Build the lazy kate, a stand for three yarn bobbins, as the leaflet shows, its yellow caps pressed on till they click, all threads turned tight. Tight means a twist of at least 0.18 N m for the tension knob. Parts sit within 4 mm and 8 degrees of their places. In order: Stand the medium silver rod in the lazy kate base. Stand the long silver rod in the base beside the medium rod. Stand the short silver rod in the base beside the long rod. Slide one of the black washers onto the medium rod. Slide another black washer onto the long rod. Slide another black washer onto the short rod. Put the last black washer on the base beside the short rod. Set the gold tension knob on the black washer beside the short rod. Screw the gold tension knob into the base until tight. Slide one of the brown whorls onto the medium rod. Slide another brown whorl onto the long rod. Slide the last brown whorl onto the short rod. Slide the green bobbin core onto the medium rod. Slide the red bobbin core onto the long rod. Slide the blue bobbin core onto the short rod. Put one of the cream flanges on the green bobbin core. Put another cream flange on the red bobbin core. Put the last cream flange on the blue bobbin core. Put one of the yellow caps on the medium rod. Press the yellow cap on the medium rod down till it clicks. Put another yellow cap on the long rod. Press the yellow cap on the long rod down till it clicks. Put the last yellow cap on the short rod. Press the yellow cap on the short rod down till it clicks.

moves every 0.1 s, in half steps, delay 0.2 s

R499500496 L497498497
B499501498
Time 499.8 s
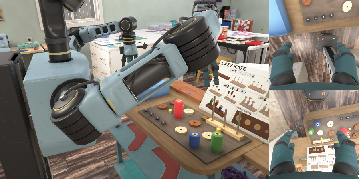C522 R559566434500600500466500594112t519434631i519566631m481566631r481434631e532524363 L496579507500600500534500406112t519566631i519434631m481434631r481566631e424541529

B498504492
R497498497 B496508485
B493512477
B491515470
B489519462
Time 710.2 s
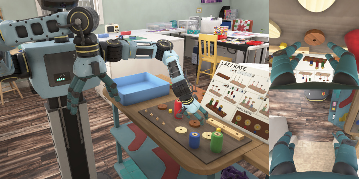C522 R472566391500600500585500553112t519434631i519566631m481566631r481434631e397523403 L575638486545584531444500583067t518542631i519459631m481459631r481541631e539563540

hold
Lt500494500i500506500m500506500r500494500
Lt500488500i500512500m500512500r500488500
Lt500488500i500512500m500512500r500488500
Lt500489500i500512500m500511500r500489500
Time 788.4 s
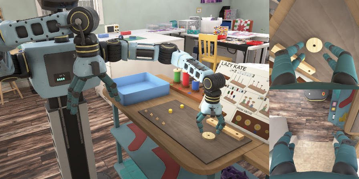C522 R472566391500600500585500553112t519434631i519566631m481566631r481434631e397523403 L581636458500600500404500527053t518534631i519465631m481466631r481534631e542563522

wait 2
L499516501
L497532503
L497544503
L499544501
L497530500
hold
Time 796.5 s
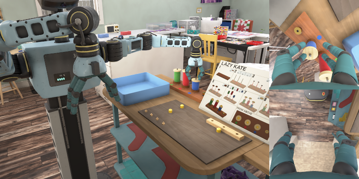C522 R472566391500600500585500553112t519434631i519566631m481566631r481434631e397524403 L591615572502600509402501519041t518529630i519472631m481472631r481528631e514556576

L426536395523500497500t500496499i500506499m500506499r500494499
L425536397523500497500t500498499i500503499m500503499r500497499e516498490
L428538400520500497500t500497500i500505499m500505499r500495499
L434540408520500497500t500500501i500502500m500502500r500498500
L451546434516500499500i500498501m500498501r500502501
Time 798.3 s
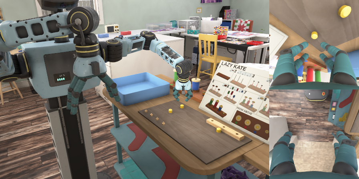C522 R472566391500600500585500553112t519434631i519566631m481566631r481434631e397524403 L567632537507593537402500519030t518523631i519477631m481477631r481524631e518554573

L499546501
L499546501
L496532501
hold
hold
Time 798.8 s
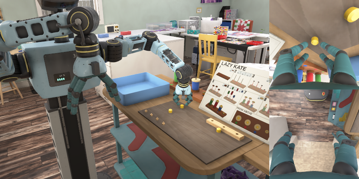C522 R472566391500600500585500553112t519434631i519566631m481566631r481434631e397524403 L567640537507593537402500519030t518523631i519477631m481477631r481524631e520554571

Lt500495500i500505500m500505500r500495500
hold
Lt500495500i500505500m500505500
Lt500495500i500505500m500505500r500495500
Li500505500m500505500r500495500
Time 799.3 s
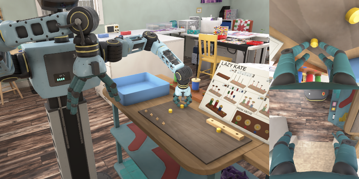C522 R472566391500600500585500553112t519434631i519566631m481566631r481434631e397524403 L567641537507593537402500519022t518519631i519480631m481480631r481520631e521554570

Lt500498499i500503499m500502499r500498499
Lt500496498i500507497m500505498r500495498
hold
Lt500495499i500507498m500504499r500496499
hold
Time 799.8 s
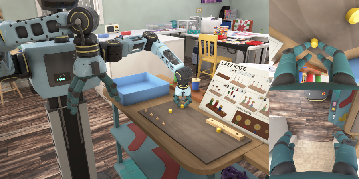C522 R472566391500600500585500553112t519434631i519566631m481566631r481434631e397524403 L567641537507593537402500519016t518516631i519484631m481486630r481514630e521554570

hold
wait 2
L499474504
L499448510e482498516
L500420531500496500500e463496531
L501406555500494500500e448492541
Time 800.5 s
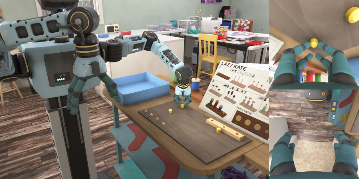C522 R472566391500600500585500553112t519434631i519566631m481566631r481434631e397524403 L567639537507593537402500519016t518515631i519483631m481489629r481511629e520554571

L504412589500492500500e439488544
L507428612500490500500e435488542
L507442626503490500500e439486535
L507450632503488500500e442486530
L507452632503488500500e448486524
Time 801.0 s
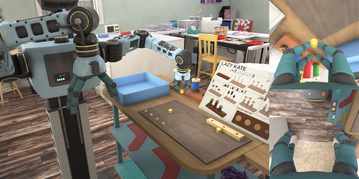C522 R472566391500600500585500553112t519434631i519566631m481566631r481434631e397524403 L569622553506593536401500514016t518515631i519483631m481489629r481511629e509552579

L508452633501488499500e456490518
L508450633501490499500e463490514
L506452633503490500500e473492510
L506452633503488500500
L507452632503488500500
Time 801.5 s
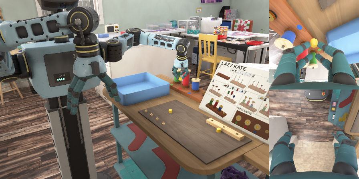C522 R472566391500600500585500553112t519434631i519566631m481566631r481434631e397524403 L571612581502593537400500506016t518515631i519483631m481489629r481511629e498550585

L508452633501488499500
L510452632501490499500
L508452630501490499500
L507458623503490500500
L504482598503492500500
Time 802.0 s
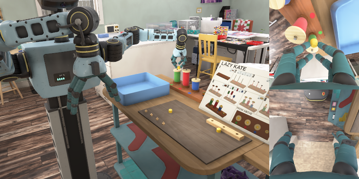C522 R472566391500600500585500553112t519434631i519566631m481566631r481434631e397524403 L573602610499593536400500497016t518515631i519483631m481489629r481511629e497548585

L503508565
L500518534504498499500
hold
hold
hold
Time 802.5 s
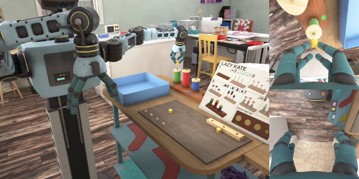C522 R472566391500600500585500553112t519434631i519566631m481566631r481434631e397524403 L574600626497593537400499493016t518515631i519483631m481489629r481511629e503549582

hold
hold
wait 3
L497514500
L497530500
L497538500
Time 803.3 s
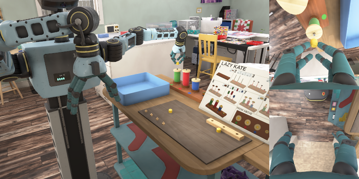C522 R472566391500600500585500553112t519434631i519566631m481566631r481434631e397524403 L575601626497592538400500493016t518515631i519483631m481489629r481511629e503549582

L497534500
L497528500
L497522500499500499500
L496514501
hold
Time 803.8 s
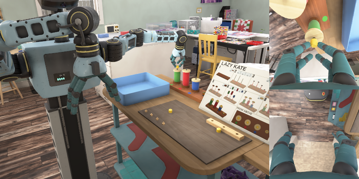C522 R472566391500600500585500553112t519434631i519566631m481566631r481434631e397524403 L575608626497592538400500493016t518515631i519483631m481489629r481511629e503551583

hold
hold
L499498501t500497499i500506498
Lt500499500i500502500
L500498500t500501500i500499500m500499500r500501500
Lt500503500i500497500m500496500r500504500
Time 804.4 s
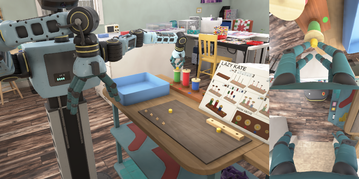C522 R472566391500600500585500553112t519434631i519566631m481566631r481434631e397524403 L575610626497593537400500493016t518515631i519483631m481489629r481511629e503552583

L497494500t500504499i500496499
L497490500t500499500i500506500m500501502r500499502
L497486500t501500500i500505500m500501502r500499502
L497482500t500501500i500505500
L497480500i500506500m500504501r500496501
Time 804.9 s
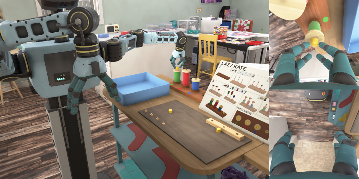C522 R472566391500600500585500553112t519434631i519566631m481566631r481434631e397524403 L575609626497593538400500493021t518519631i519481631m481486630r481514630e503552583

L497480500t500501500m500505500
Li500505500m500505500r500495500
Li500506500m500506500r500494500
Li500506500
L496502501t500498500i500503499m500503499r500497499
